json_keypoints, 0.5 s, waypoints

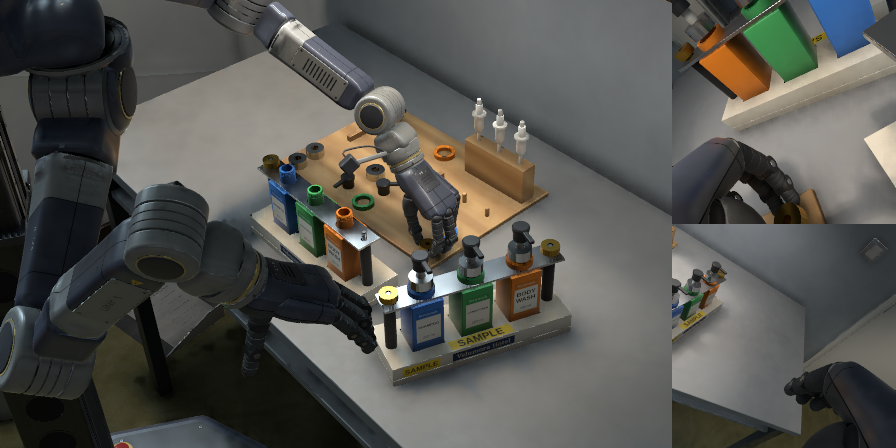R 271 -521 384, 0 0 -100, 98 20 0, 96, tips 15 -12 123, 21 106 124, 4 106 125, -13 107 122, -28 104 102. L 538 6 31, 0 1 -100, -54 84 1, 20, tips 15 -28 124, 24 -64 125, 7 -64 125, -10 -40 64, -21 -40 58. Base. Camera 212 -1287 1160, 10 77 -63, 98 -19 -7
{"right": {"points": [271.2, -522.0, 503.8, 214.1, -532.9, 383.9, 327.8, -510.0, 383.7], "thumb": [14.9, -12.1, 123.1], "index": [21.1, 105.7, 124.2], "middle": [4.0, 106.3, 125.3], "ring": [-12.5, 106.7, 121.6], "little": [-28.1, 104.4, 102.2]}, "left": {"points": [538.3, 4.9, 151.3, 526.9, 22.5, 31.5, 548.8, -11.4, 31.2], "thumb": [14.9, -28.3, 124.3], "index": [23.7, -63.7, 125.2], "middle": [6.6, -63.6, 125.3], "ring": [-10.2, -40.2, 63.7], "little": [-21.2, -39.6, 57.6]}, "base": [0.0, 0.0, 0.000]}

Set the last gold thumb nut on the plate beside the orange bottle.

{"right": {"points": [270.3, -520.9, 504.4, 213.4, -531.7, 384.4, 327.2, -509.5, 384.5]}, "left": {"points": [522.6, -4.1, 249.9, 513.9, 6.3, 130.0, 531.1, -12.2, 129.8], "thumb": [16.6, -45.7, 118.7], "index": [22.6, -54.2, 122.2], "middle": [5.6, -54.6, 122.3], "ring": [-10.1, -40.2, 59.2], "little": [-21.1, -40.0, 54.1]}, "base": [0.4, 0.0, 0.000]}
